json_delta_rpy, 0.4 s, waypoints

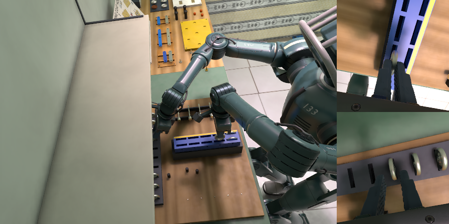R 627 -71 84, 42 0 -91, 0 -100 0, 22. L 384 8 140, 0 0 -100, -1 -100 0, 6. Base. Camera 522 566 969, 4 -64 -77, -99 7 -11

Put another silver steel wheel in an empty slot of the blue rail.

{"right": {"position": {"x": 7.9, "y": 0.6, "z": -19.3}}, "left": {"position": {"x": 1.3, "y": 0.8, "z": -27.7}, "rotation": {"roll": -0.5, "pitch": 0.0, "yaw": 0.0}, "grip": 0.00}}
